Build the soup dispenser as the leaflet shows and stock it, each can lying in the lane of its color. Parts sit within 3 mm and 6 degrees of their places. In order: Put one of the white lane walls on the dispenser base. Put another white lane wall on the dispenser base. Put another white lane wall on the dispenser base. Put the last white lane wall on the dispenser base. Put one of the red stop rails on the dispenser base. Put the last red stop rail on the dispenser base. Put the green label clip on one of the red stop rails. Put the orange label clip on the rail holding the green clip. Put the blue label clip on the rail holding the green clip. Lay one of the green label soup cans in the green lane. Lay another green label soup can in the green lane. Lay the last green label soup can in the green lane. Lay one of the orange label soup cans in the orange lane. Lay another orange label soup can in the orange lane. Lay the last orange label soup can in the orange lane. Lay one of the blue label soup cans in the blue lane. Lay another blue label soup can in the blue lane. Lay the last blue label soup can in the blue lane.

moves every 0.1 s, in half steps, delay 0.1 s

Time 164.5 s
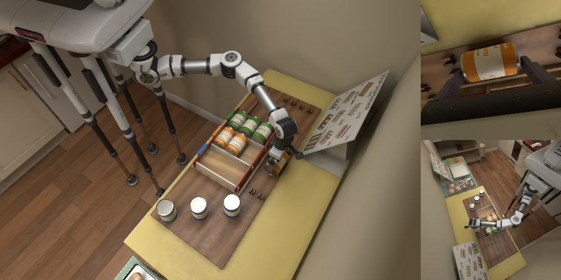C556 R560760395500600500443500418110e515695474

R500508500
hold
R500500500500500500460
R500500500500500500460
R500500500500500500460
hold
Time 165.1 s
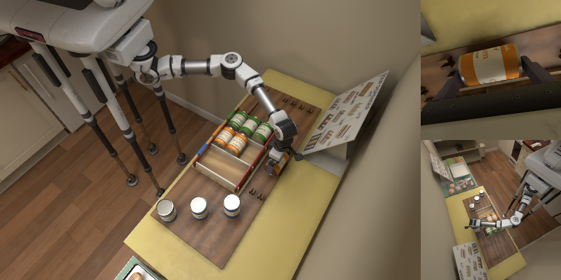C556 R560762395500600500443500418110e515695474

hold
R500500500500500500490
R500500500500500500490
R500500500500500500490
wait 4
R500478500
R500454500
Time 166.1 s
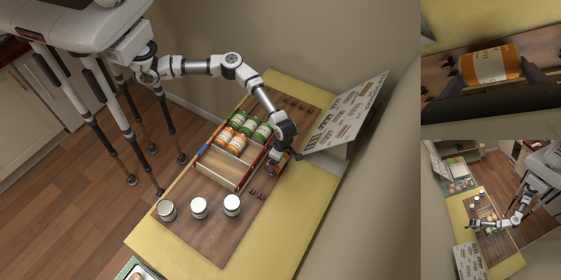C556 R560762395500600500443500418101e515695474

R500426500
R495414503
R469418510
R438432520
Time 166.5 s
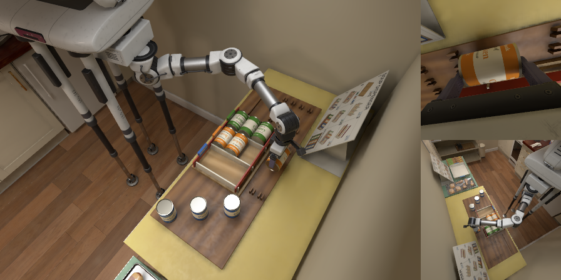C556 R559747395500600500442500418101e514686476

R414448531
R405460534
R404476532
R413492529
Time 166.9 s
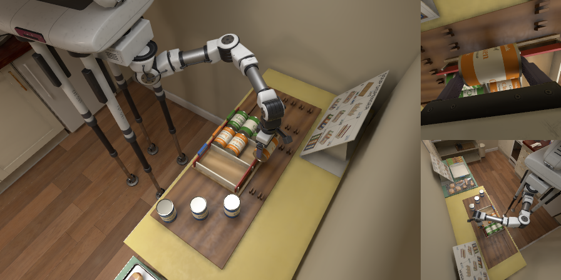C556 R541737401501600500442500418101e512679489

R444518519
R477536508
R496530500
hold
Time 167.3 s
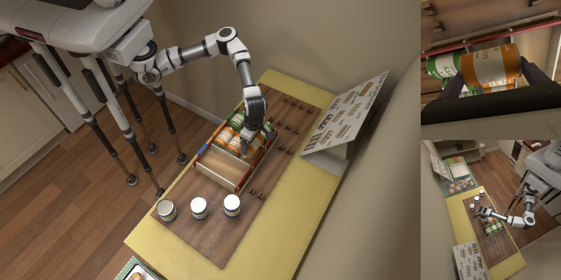C556 R532742405500600500442500418101e512681493

hold
hold
R500504500
R498512501
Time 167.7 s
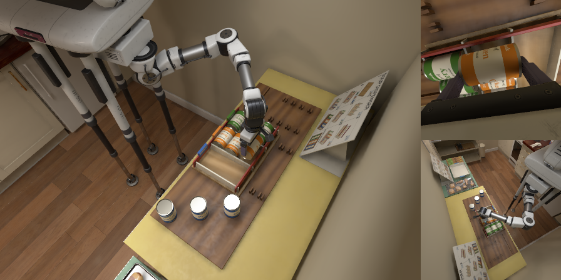C556 R532742405500600500442500418101e512681493

R498526501
R498536501
R498542501
R499540498
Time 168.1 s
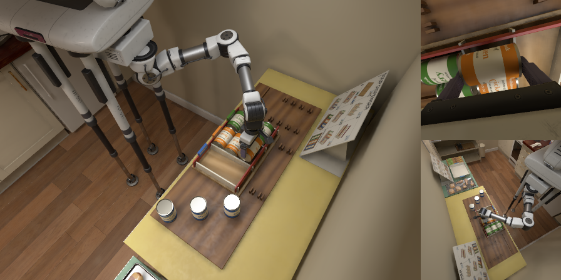C556 R531748405500600500442500418101e512684494

R500530500
R500518500
R500506500
hold
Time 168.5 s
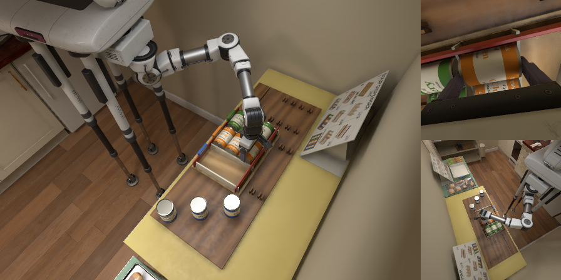C556 R532754405500600500442500418101e513687493

hold
R500502500500500500510
R500502500500500500504
hold
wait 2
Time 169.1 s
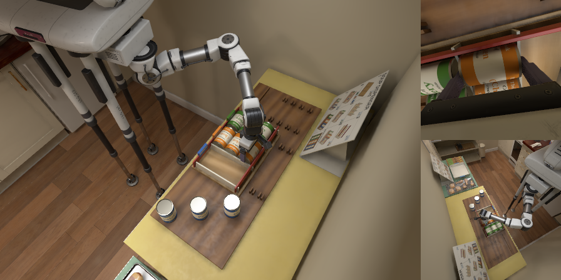C556 R531755405500600500442500418110e513687493

hold
hold
hold
hold
R500480500
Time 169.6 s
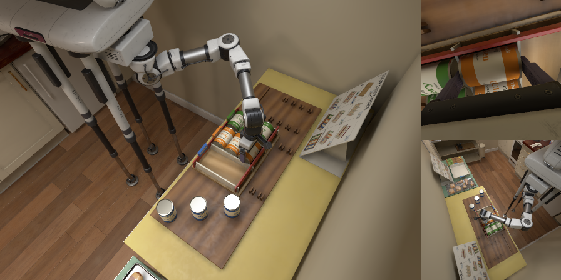C556 R531755405500600500442500418105e513687493

R500456500
R501434502
R498424496499500498475
R495434478493506495500
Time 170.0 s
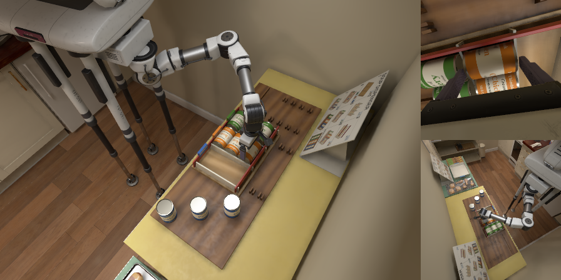C556 R531745405500600500442500418105e512681494

R487452455487512489500
R478472432480516484500
R473482417476518481500
R471492413475520480500
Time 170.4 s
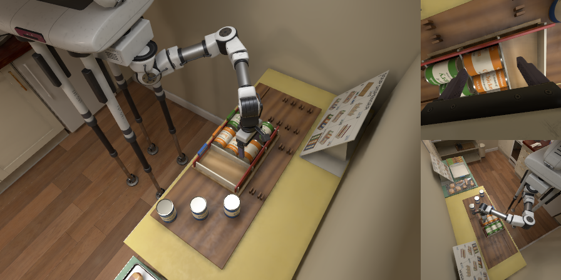C556 R528736394509599488435497424082e512678490

R471496413475520480500
R471498413475520480500
R470500412475520480500
R468502413475520480500
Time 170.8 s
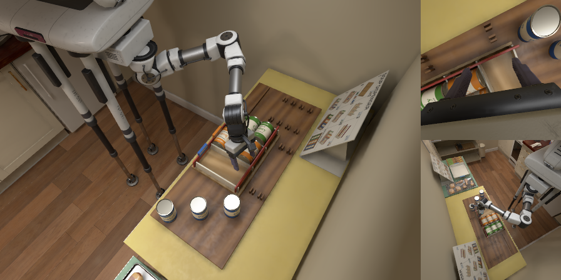C556 R522735376520593470425495435080e513680484

R468504413475520480500
R469506414475520480500
R469508414476520481500
R468514417476520481500
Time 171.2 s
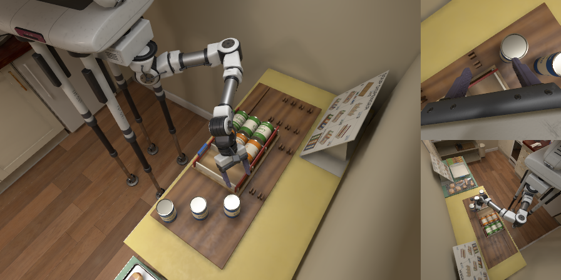C556 R515736358527583451415496447080e514684475

R472520424476518481500
R481528449482512487500
R491532475489508492500
R499524494
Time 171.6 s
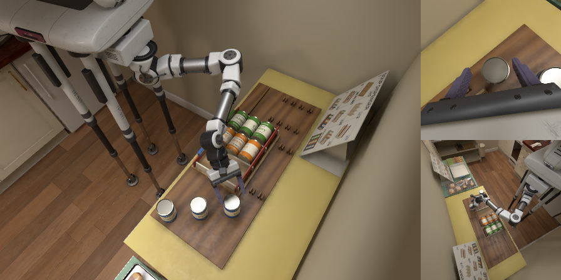C556 R510740344530572437410499457080e514691469

R500510500
hold
hold
R500512500
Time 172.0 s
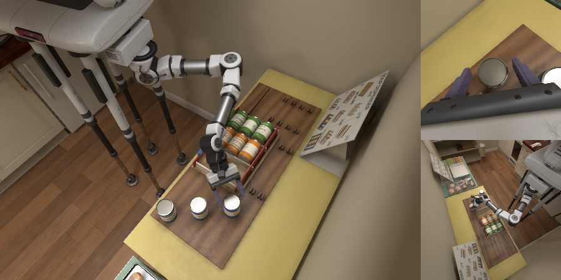C556 R510742344530571436409499458080e514692470

R500526500
R500552500
R501570502
R500570500
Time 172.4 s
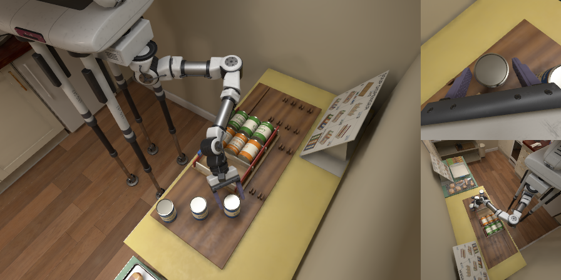C556 R511752344530571436409500457080e515698469

R500556500500500500460e499532498
R498534501499500498460e499518498
R500516500499500498460
R500506500500500500460
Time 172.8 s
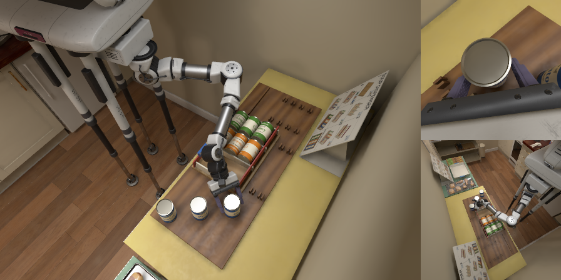C556 R511760344530570436410500457065e514703469

R500502500501500502490
R500502500500500500490
R500502500500500500490
hold
hold
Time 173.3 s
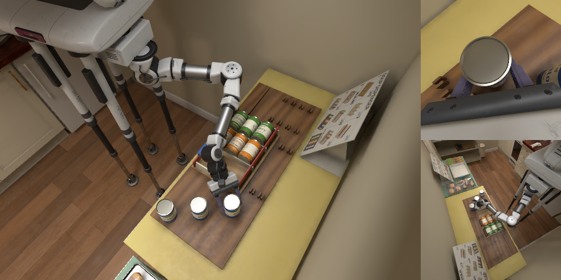C556 R510760344530570436410500457065e514703469

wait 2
R500480500
R500458500
R502428499
R500414500502500499500
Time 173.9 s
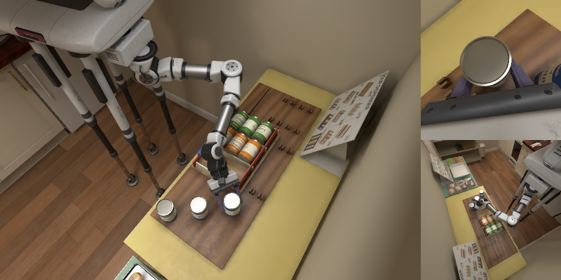C556 R511753344530571436410500457065e515699469

R498426505511504499500
R496450514521510497500e493430488
R494466522529516498500e491432487
R490474531532516496500
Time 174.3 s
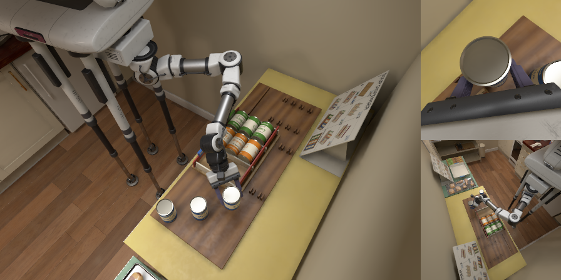C556 R510741347527579444407506464065e513685468

R486482537533516498500
R486486542535518497500
R489490543535518497500
R487492543534516495500
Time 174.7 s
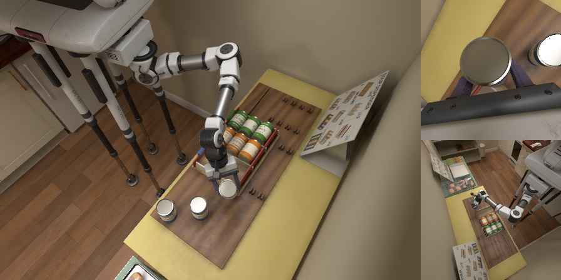C556 R507738355523590462403515479065e511676466

R486494544535516497500
R486496544535518497500
R488498545535518497500
R488498545535516497500
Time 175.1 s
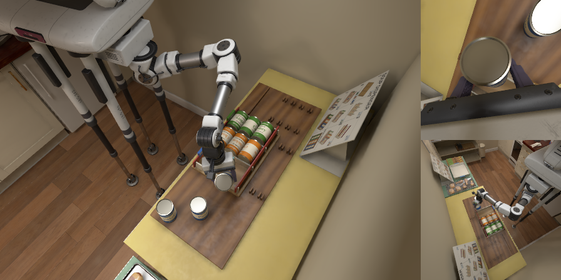C556 R504737364521596482402521496065e509671463

R488498545535516497500
R487498546535516497500e497500481
R487500546535516497500e501516481
R487502543534518495500e499512478
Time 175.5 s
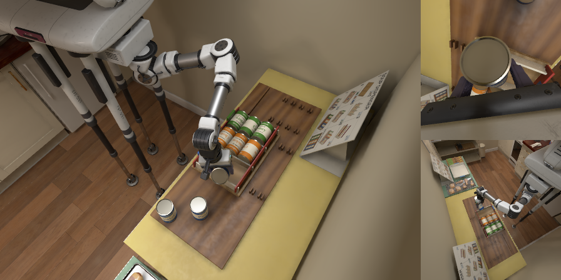C556 R501737374522597504403522513065e508670459

R487502543534518495500e494498476
R488502545535516497500e490488478
R488502545535516497500
R490504544535516497500
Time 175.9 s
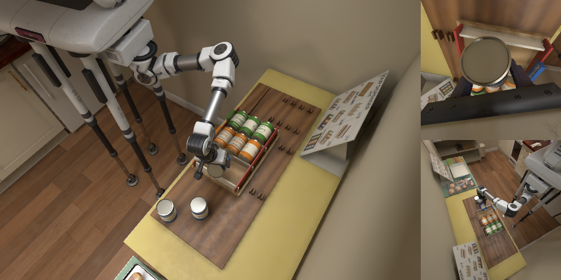C556 R498738383527593524407519530065e507669455

R487506543535518497500e487486473
R489508543535518497500e485482472
R490510540535516497500
R492514539535516497500
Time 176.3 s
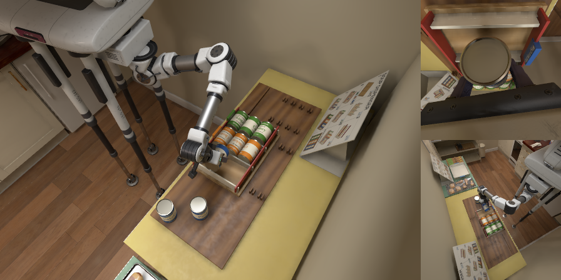C556 R496740392533584543412511546065e504666450

R493518533535516497500
R494522526532516496500
R497526515523512496500
R499528507512506498500
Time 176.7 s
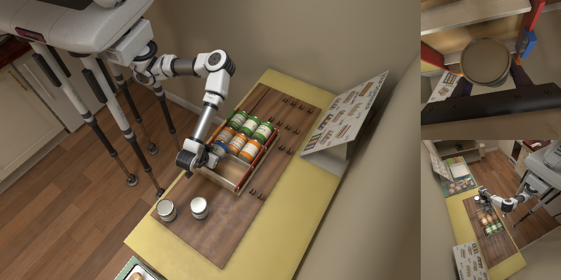C556 R495745397540572556418502557065e503669443

R499518503506502499500
hold
hold
hold
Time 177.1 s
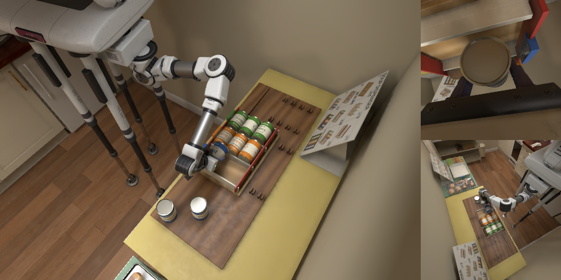C556 R495748398541570558418501557065e503671441

R500504500498500501500
R500512500
R500522500e496498493
R500530500501500502500e490490485
R499534498e492498486
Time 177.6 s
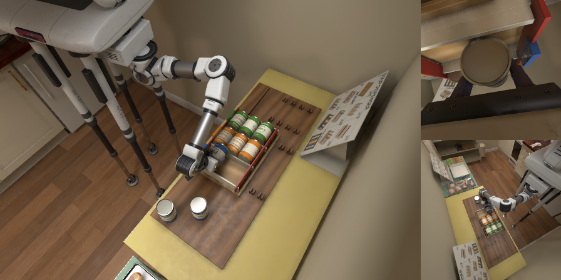C556 R495751398541571557418501557065e502671440

R499534498
R500526500
R498516501
R498506501
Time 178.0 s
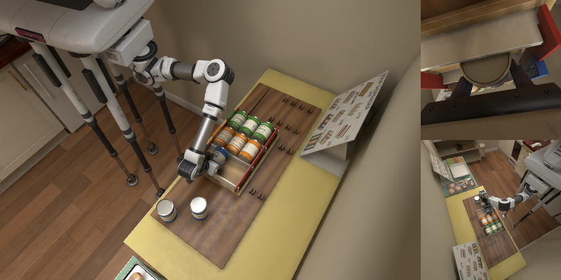C556 R495758397540571558418500557065e502674438

hold
R500500500
hold
R500502500500500500510
R500502500500500500504
hold
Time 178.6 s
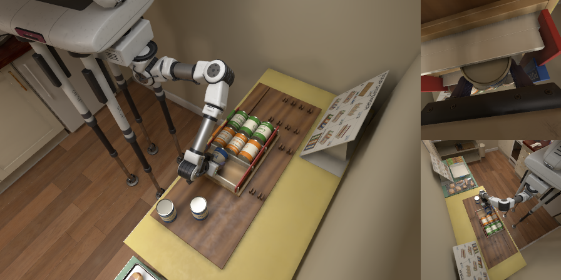C556 R495758398540571557418500557066e502674438

hold
R498496501
R493482504
R489466509
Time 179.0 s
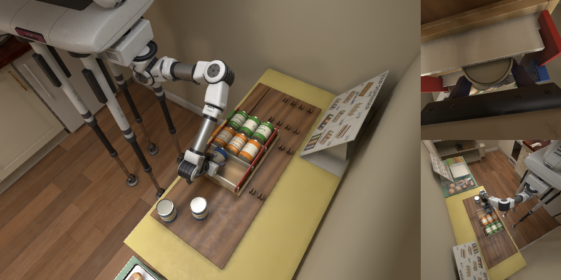C556 R495758398540571558418500557069e502673438

R489464509
R490472508
R494480506
R495486503
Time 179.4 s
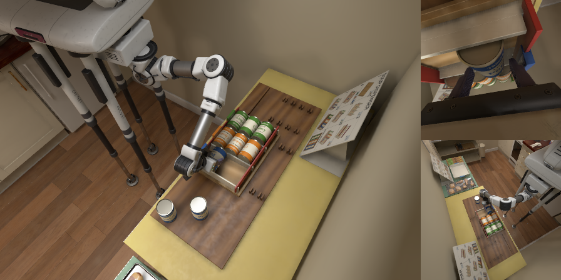C556 R492751399540571557418500558069e501669440

R496490502
R498490501
R500490500
R500490500
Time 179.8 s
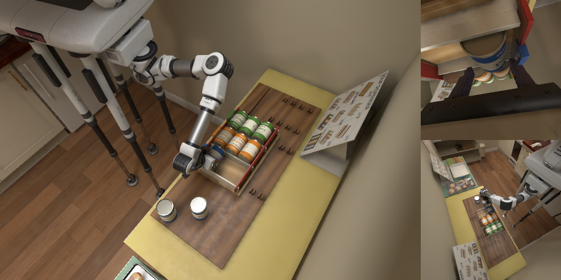C556 R492749400540571557418500558069e501668441

hold
hold
hold
hold
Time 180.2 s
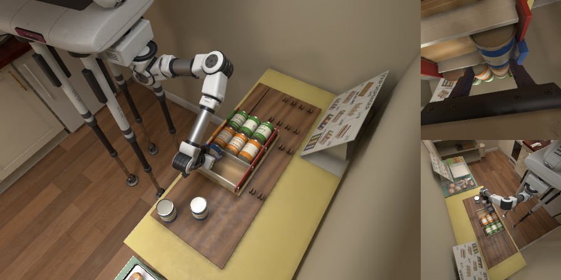C556 R492748400540571557418500558069e501667441

hold
R499482498497500499500
R496468493492500502517
R484466479482498510500
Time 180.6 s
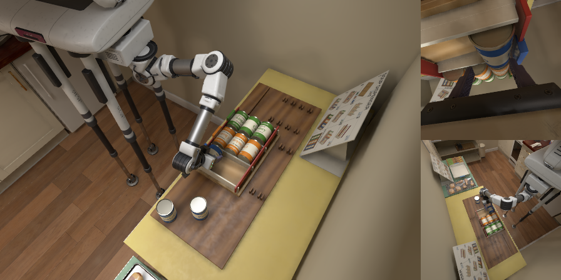C556 R492746399541572556418501558069e501665443

R472474465474496514500
R463482454468494517500
R461490451467494518500
R460494449467494518500
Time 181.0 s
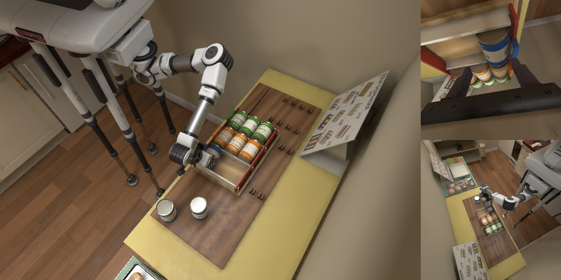C556 R486741392531585542416503555086e502663447

R460494449467496518500e516522516
R458494448467496518500e522540515
R458496448466494517500e521540513
R459496447466494517500
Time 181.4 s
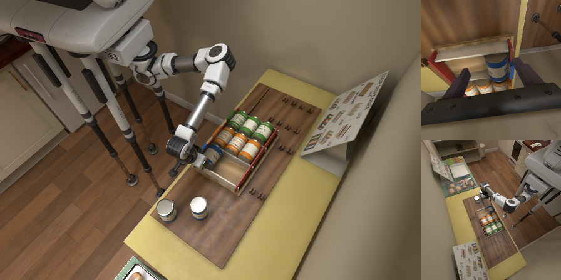C556 R477739381518596521414505551086e505669450

R458494445467496518500
R458496445467496518500
R459498447467494518500
R459496447467494518500
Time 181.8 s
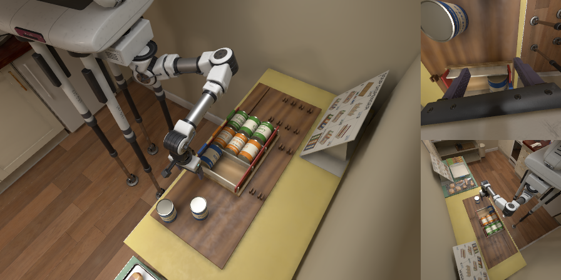C556 R469739370505600498412506546086e508674452

R457496446465496519500
R457496446464496518500
R459498447466494517500
R459498447467494518500
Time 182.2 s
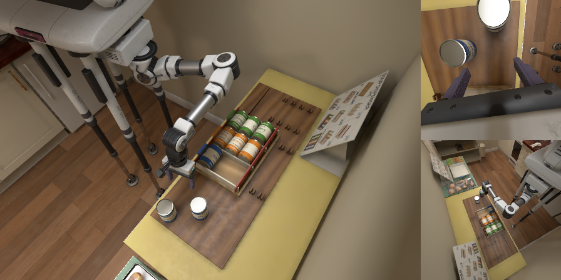C556 R460738359493596474409505542086e510681453

R459498447467496518500
R459500447465496519500
R460502449464496518500
R460506451466494517500
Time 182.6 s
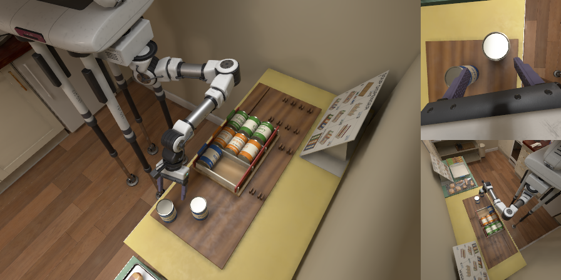C556 R451738347482585451407502537086e511690453

R464510456468496517500
R475520471477498513500
R488528486486498508500
R495520496
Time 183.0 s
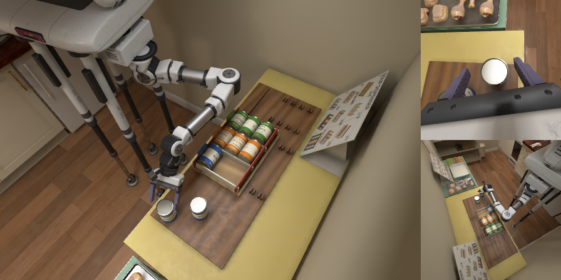C556 R445741340476572435406500535086e511700452

R499508498
hold
hold
R502512504
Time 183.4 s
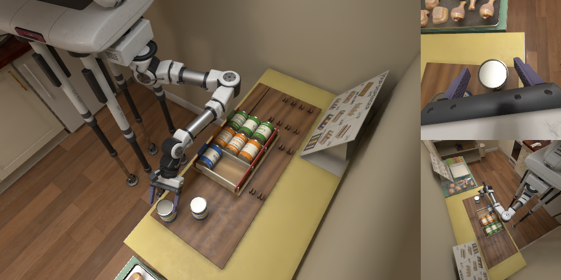C556 R445743339476571434406500534086e511701453

R503526505
R502550504497500499500
R501570502
R498572501
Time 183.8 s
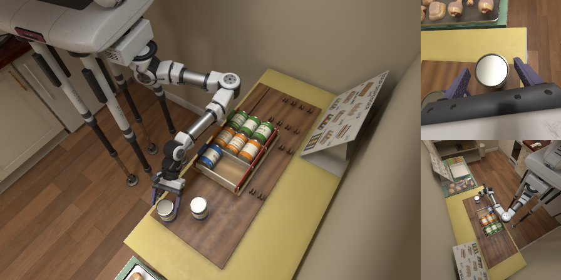C556 R445752340476571433406500534086e511708454

R500558500500500500460
R500534500500500500460
R500516500500500500460
hold
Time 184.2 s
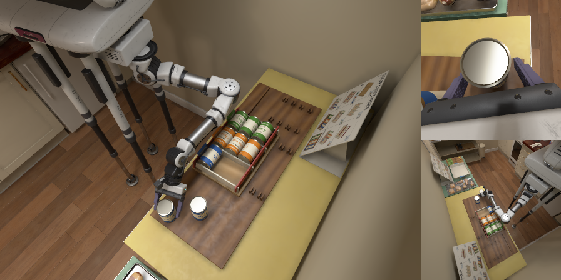C556 R445761340476571433406500534073e510713454

R500502500501500502460
R500500500501500502490
R500500500500500500490
R498500501500500500490
hold
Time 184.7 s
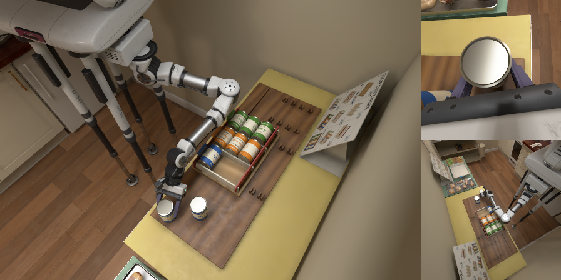C556 R446761340476571433406500534065e510713454

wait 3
R500478500
R501456502502500499500
R510440506510502492500
R519438514521504488500
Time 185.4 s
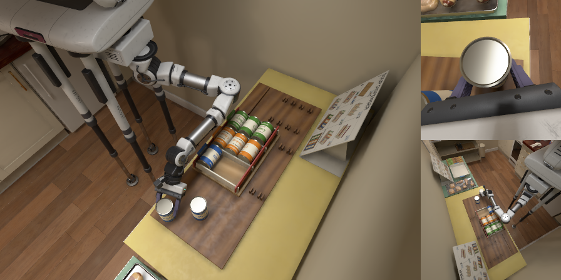C556 R446755340476572434406500534065e511707453

R533444523528504485500
R543456533533504482500
R553466539535504481500
R557470542535506481500
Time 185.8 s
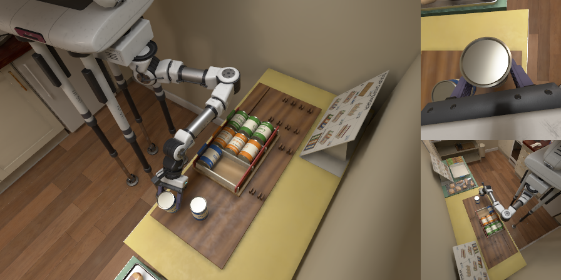C556 R452745346483586452407503538065e510690451

R558474543535506481500
R559478545535504481500
R562482546535504481500
R565484547536504482500
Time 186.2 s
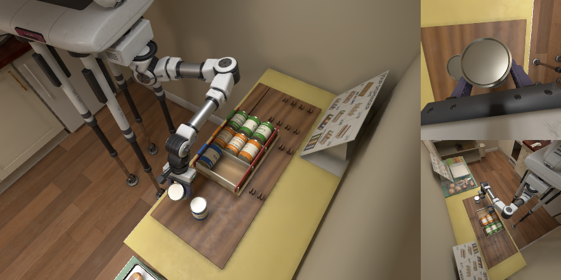C556 R464740355494597475409505542065e508679451

R565486548535504481500
R565488548535504481500
R565490548537506480500
R564492549537506480500
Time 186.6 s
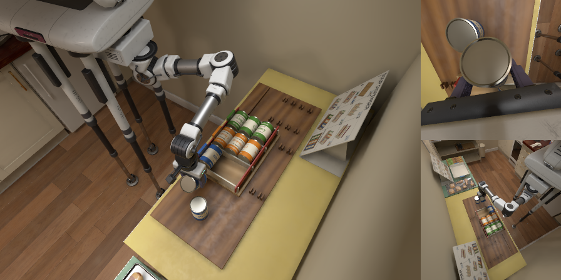C556 R477738365506600500412505547065e506672449

R565494548535504481500
R565496548535504481500
R565498548535504481500
R564500549537504480500
